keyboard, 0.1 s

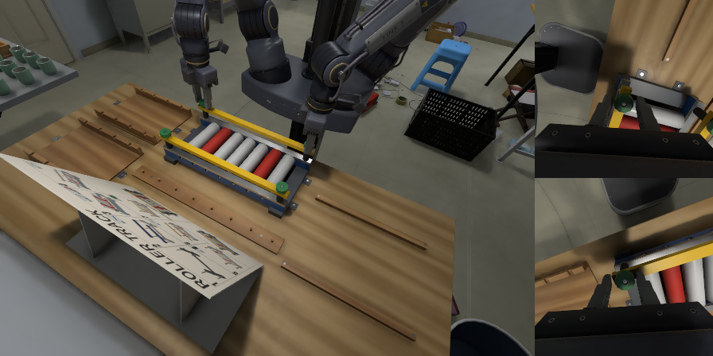R -170 461 674, 0 100 0, 73 0 -68, 39. L 148 460 501, 0 100 0, -28 0 -96, 38. Camera 1372, 5 77 63, 100 -7 0

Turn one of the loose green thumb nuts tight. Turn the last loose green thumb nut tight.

R> q2 L> d1 q2
